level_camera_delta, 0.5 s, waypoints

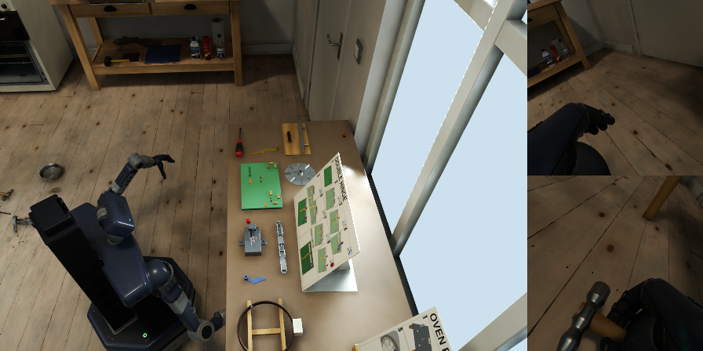R -110 2010 877, -15 99 -6, -1 6 100, 18, tips 16 32 124, 21 66 125, 4 65 125, -12 64 121, -28 60 108. L -541 1539 1465, 35 93 3, -24 12 -96, 96, tips 15 12 123, 21 -106 124, 4 -106 125, -13 -107 122, -28 -104 102. Base. Camera 2077, 0 74 68, 100 0 0

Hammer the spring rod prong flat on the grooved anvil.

R453461531501542501485t501526490i499484495m500490497r500498500l500500500 L500500500 B500500500
